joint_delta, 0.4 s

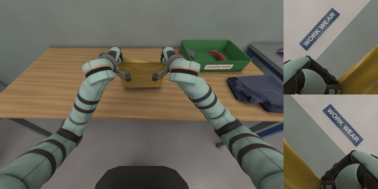R joints 51 26 -26 121 28 -102 74, 576 -98 257, 61 4 -79, 79 5 61, 0, tips 13 32 105, 18 41 105, 6 41 106. L joints 46 16 -19 121 23 -99 61, 577 97 255, 61 -5 -79, -79 6 -61, 0, tips 12 -33 105, 18 -43 106, 4 -41 104. Torso joints 224. Base. Head 0 43. Camera 153 0 541, 62 0 -78, 0 -100 0

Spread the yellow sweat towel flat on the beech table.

R445462503542559392524501t503528486i497482491m498490494 L448470492545554386531500t503471486i498518491m501507496 B500500500
